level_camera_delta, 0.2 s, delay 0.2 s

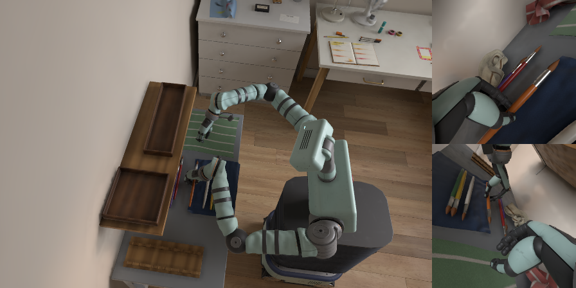R -9 1244 856, -5 100 -5, -68 -7 -73, 16, tips 13 25 104, 18 53 105, 4 54 106. L -51 1284 650, -1 100 0, 99 1 -14, 7, tips 13 -29 105, 18 -48 106, 3 -49 105. Base. Camera 2111, 3 83 55, 100 -4 0

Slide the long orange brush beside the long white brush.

R500500500500500500501t500500500i500500500m500500500 L531505501500500500493t501491497i500507498m500504499 B500500500
